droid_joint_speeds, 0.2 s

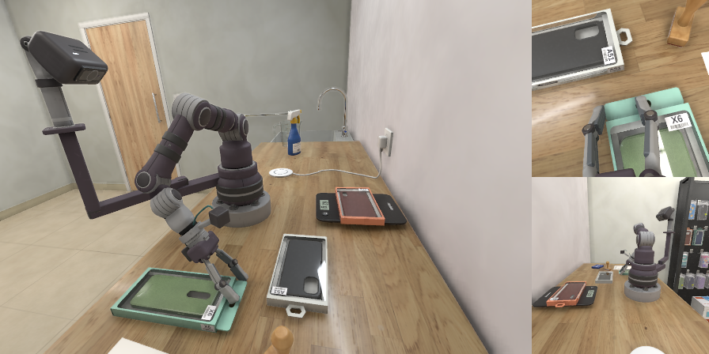R joints 49 65 -21 88 -60 17 104, 254 -165 931, 49 34 -80, 66 -75 9, 40. Camera 573 -304 1260, -77 53 -35, 59 81 -7

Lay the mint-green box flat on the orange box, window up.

[-0.02, -0.16, -0.03, 0.09, -0.03, 0.07, 0.04, 0.69]
